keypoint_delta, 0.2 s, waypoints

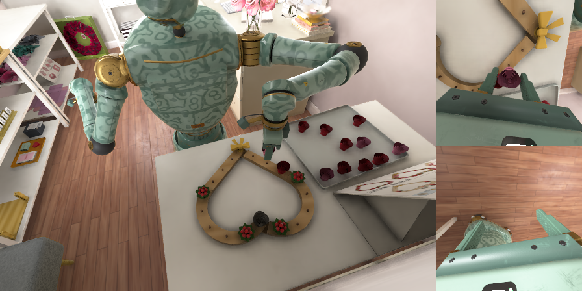R -658 700 808, -9 98 16, -50 -19 85, 110. L 127 524 407, 0 100 1, 15 -1 99, 46. Base. Camera 1398, -5 77 64, 100 6 0

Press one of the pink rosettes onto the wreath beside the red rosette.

R500500500 L501505500496500489500500511 B500500500
